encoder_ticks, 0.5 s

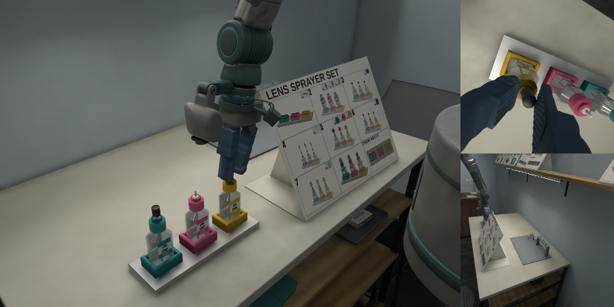R joints -26 42 117 35 20 -12, 454 260 139, -2 20 -98, -9 97 21, 21. Torso joints 321. Base. Camera 3 714 532, 61 -63 -48, -72 -70 -1
1751,2531,3377,2445,2271,1909,21,321,0,0,2048

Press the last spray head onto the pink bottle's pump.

1801,2514,3321,2288,2308,2242,21,321,0,0,2048
